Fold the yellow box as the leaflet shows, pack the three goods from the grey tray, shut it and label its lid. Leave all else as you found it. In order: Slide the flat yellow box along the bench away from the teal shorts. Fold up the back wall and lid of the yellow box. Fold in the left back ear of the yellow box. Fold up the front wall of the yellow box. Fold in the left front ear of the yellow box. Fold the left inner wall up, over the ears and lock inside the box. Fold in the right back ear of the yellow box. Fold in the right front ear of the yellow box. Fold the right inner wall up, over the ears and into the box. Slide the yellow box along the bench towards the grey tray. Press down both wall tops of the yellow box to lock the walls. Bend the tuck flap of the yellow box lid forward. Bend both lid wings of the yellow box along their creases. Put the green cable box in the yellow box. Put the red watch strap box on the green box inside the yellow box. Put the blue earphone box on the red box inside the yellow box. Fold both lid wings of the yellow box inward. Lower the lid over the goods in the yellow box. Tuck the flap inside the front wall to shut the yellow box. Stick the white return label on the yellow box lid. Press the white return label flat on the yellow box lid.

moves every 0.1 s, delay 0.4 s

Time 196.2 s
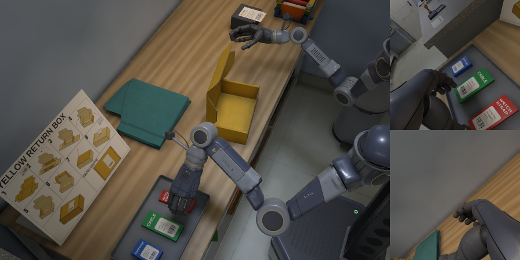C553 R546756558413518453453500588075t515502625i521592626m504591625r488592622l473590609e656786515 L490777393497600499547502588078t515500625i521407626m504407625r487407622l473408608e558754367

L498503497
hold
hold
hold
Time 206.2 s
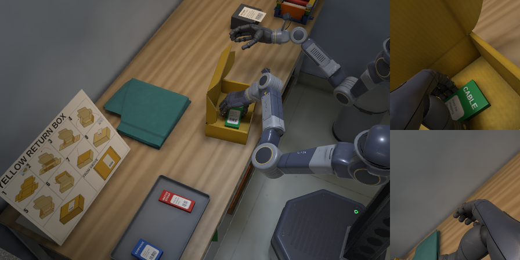C553 R546756559413518453453500588075t515502625i521592626m504591625r488592622l473590609e656786515 L541799502497600501596503471052t516491625i521423626m504424625r488424621l472410609e562757415

Lt500504500i500496500m500496500r500495500l500495498
Lt500510500i500486500m500486500r500485500l500492497
Lt500506500l500494497
Lt500502500l500498499
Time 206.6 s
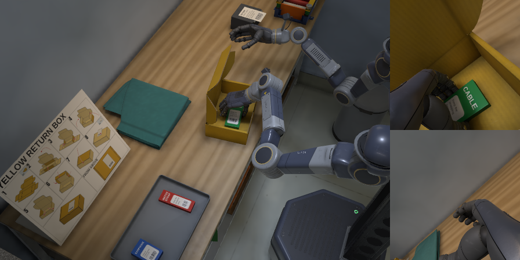C553 R546756559413518453453500588075t515502625i521592626m504591625r488592622l473590609e656786515 L541799502497600501596503471057t516493625i521421626m504422626r488423622l473410609e562757415

Ll500501501
Ll499502501
hold
L501496498
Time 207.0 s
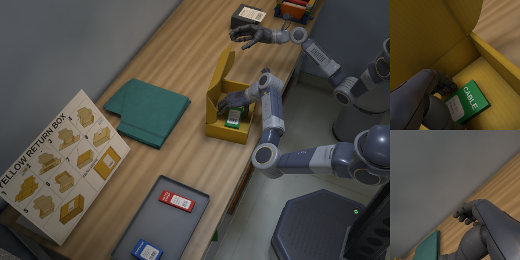C553 R546756559413518453453500588075t515502625i521592626m504591625r488592622l473590609e656786515 L541799502497600501596503471077t515501625i521408626m504409626r488409622l473403606e562757415

L502478497i500501500
L503459495
L504457488500498500500e491485499
L504465479500496500500e491489493
L504475469500495499500e492497485
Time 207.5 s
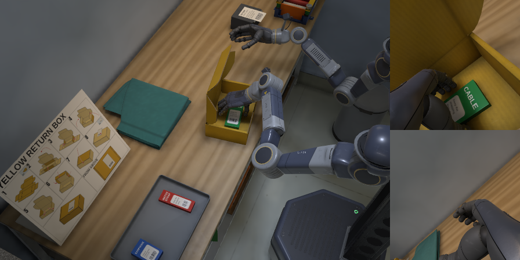C553 R546756559413518453453500588075t515502625i521592626m504591625r488592622l473590609e656786515 L542798502497600501596503471077t515499625i521407626m504408626r488407622l472406607e562757415

L504483460500493499500e494503478
L504491454499492499500e496508474
L502496451499490498500e498510471
L498498453499488498500
